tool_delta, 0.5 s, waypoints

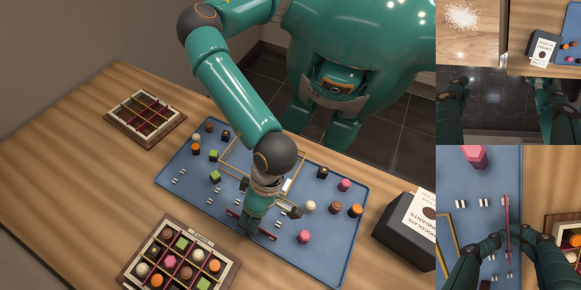R 73 580 216, -7 99 -11, -52 -14 -84, 0, tips 0 -9 146, 12 8 147, -12 8 147. L 602 319 189, 0 100 0, -85 0 52, 126, tips 0 75 145, 12 -74 147, -12 -74 147. Base. Camera 614, -1 80 60, 100 1 0

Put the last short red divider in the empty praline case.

R500502487500500500499t500519490i500485493m500485493 L500500500 B500500500
